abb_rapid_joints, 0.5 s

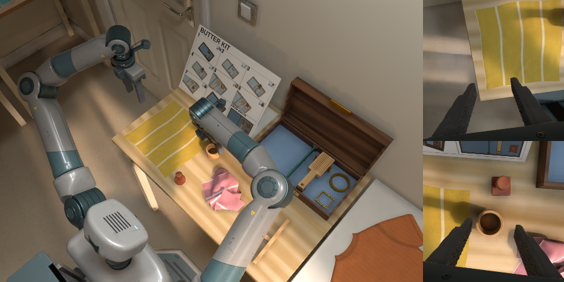R joints 116 -3 -96 85 -73 85 -90, 562 145 81, 17 -1 -99, -8 -100 0, 73. L joints 146 63 -111 102 -60 113 -140, 456 438 230, 0 0 -100, 0 -100 0, 60. Torso joints 452. Base. Camera 74 -357 1259, 36 38 -85, 70 -71 -2
T_ROB_R: MoveAbsJ [115.8,-2.6,-96.3,84.6,-73.3,85.1,-89.9], vmax, fine, tool0;
T_ROB_R: g_MoveTo 73.3;
T_ROB_L: MoveAbsJ [145.8,63.4,-111.3,101.8,-59.8,113.4,-139.7], vmax, fine, tool0;
T_ROB_L: g_MoveTo 59.9;
Set_torso [452.4];
Set_base [0.0,0.0,0.0];

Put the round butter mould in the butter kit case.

T_ROB_R: MoveAbsJ [114.3,-3.4,-96.7,85.9,-75.2,83.7,-92.1], vmax, fine, tool0;
Set_base [0.1,-0.1,0.0];
